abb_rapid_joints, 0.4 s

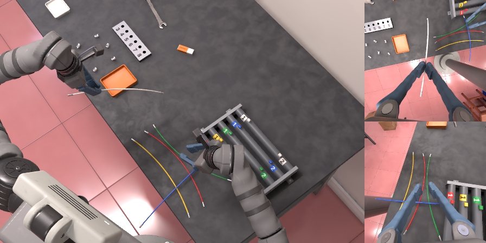R joints 43 33 -55 114 -131 85 -52, 441 15 86, 0 64 -77, 100 1 0, 18. L joints 54 71 -29 130 -133 132 -34, 400 324 271, 17 -14 -97, -63 -77 0, 1. Camera 39 -349 1539, 30 28 -91, 58 -81 -6
T_ROB_R: MoveAbsJ [43.2,33.3,-55.4,113.5,-130.6,85.0,-52.2], vmax, fine, tool0;
T_ROB_R: g_MoveTo 18.4;
T_ROB_L: MoveAbsJ [53.8,71.1,-29.1,130.3,-133.3,131.9,-33.8], vmax, fine, tool0;
T_ROB_L: g_MoveTo 1.3;

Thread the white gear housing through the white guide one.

T_ROB_L: MoveAbsJ [55.3,69.3,-30.3,130.0,-135.5,133.0,-31.2], vmax, fine, tool0;
T_ROB_L: g_MoveTo 0.5;
